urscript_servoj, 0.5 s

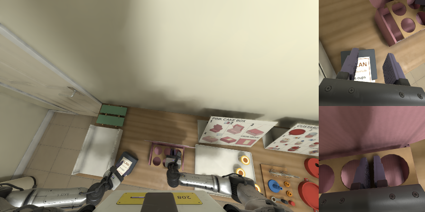R joints -2 29 -85 108 -47 -85 -80, 184 -96 114, 73 -10 -68, -14 -99 0, 11. L joints 0 68 -95 131 -58 -44 -96, 102 212 202, 52 -49 -70, -68 -73 0, 50. Torso joints 749. Base. Head 0 69. Camera 216 0 932, 36 0 -93, 0 -100 0
servoj([-0.0303, 0.5089, -1.4808, 1.8871, -0.8124, -1.4840, -1.3888]) # right
rq_move(225) # right
servoj([-0.0009, 1.1926, -1.6642, 2.2881, -1.0129, -0.7748, -1.6723]) # left
rq_move(120) # left
set_torso([0.749])
set_base([0.000, 0.000, 0.0000])
set_head([-0.0005, 1.1997])

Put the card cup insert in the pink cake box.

servoj([-0.0191, 0.4846, -1.4728, 1.7904, -0.8064, -1.4251, -1.3435]) # right
rq_move(238) # right
